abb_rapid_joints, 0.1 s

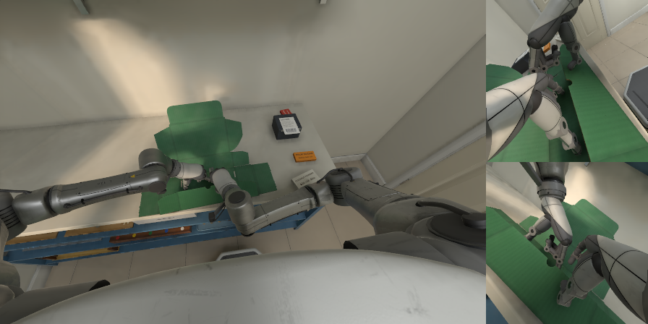R joints 36 27 -93 116 -27 -81 91, 451 50 849, 35 13 -93, 87 31 38, 24, tips 16 24 119, 16 82 124, 6 47 80, -11 44 71. L joints 39 56 -73 120 58 -40 -10, 471 129 813, 1 0 -100, -17 99 0, 75, tips 9 11 133, 16 -114 133, 6 -47 81, -11 -44 72. Torso joints 793. Base. Head -8 56. Camera 121 -10 1480, 55 -8 -83, -14 -99 0
T_ROB_R: MoveAbsJ [36.1,26.6,-92.9,115.8,-26.6,-80.7,90.6], vmax, fine, tool0;
T_ROB_R: g_MoveTo 23.9;
T_ROB_R: Set_thumb [15.7,24.3,119.1];
T_ROB_R: Set_index [16.4,81.8,123.6];
T_ROB_R: Set_middle [6.4,47.1,80.3];
T_ROB_R: Set_ring [-10.9,43.5,71.1];
T_ROB_L: MoveAbsJ [38.6,55.8,-72.9,119.9,58.0,-40.2,-10.0], vmax, fine, tool0;
T_ROB_L: g_MoveTo 75.1;
T_ROB_L: Set_thumb [8.7,10.7,132.8];
T_ROB_L: Set_index [15.8,-114.1,133.5];
T_ROB_L: Set_middle [6.4,-47.0,80.6];
T_ROB_L: Set_ring [-10.7,-43.9,71.6];
Set_torso [792.9];
Set_base [0.0,0.0,0.0];
Set_head [-8.0,56.1];

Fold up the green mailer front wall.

T_ROB_R: MoveAbsJ [36.1,26.7,-92.8,114.5,-26.7,-79.4,91.2], vmax, fine, tool0;
T_ROB_R: g_MoveTo 23.1;
T_ROB_R: Set_thumb [15.7,24.9,122.1];
T_ROB_R: Set_index [16.1,81.9,123.6];
T_ROB_R: Set_middle [6.4,46.4,80.3];
T_ROB_R: Set_ring [-10.8,43.5,71.2];
T_ROB_L: MoveAbsJ [38.6,55.6,-73.4,119.2,59.2,-39.6,-11.1], vmax, fine, tool0;
T_ROB_L: g_MoveTo 60.3;
T_ROB_L: Set_thumb [9.6,6.4,134.1];
T_ROB_L: Set_index [19.6,-109.5,135.5];
T_ROB_L: Set_ring [-10.7,-44.1,71.8];
Set_torso [791.8];
Set_base [-0.2,-0.2,0.0];
Set_head [-8.0,55.9];
